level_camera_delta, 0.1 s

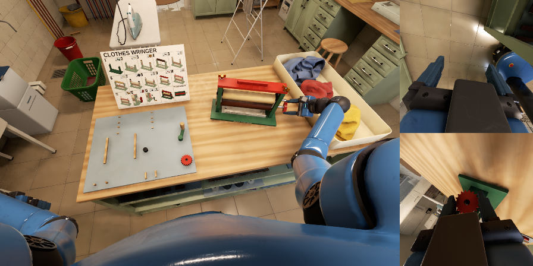R 458 666 575, -46 69 55, -11 57 -81, 49. L -710 775 103, 0 100 0, 99 0 17, 94. Base. Head -10 58. Camera 1572, 0 85 53, 100 0 0

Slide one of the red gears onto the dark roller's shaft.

R496499500500500501492 L500500500 B500500500 E500500
